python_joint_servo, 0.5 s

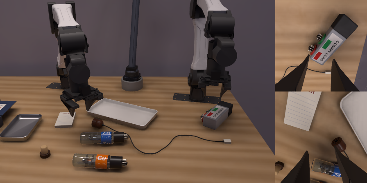R joints 34 35 70 73 86 -17, 387 -83 872, 0 9 -100, -77 63 6, 54. L joints -13 -13 119 71 91 -15, 234 353 906, 4 2 -100, 4 100 2, 48. Camera 1096 295 1299, -88 -22 -42, -23 97 -1
right.servo_j([0.587, 0.603, 1.221, 1.266, 1.497, -0.291])
right.gripper.move(0.054)
left.servo_j([-0.223, -0.220, 2.076, 1.246, 1.584, -0.261])
left.gripper.move(0.048)

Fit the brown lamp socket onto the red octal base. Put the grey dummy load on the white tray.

right.servo_j([0.668, 0.603, 1.282, 1.194, 1.519, -0.311])
left.servo_j([-0.481, -0.405, 2.246, 1.250, 1.584, -0.881])
left.gripper.move(0.047)
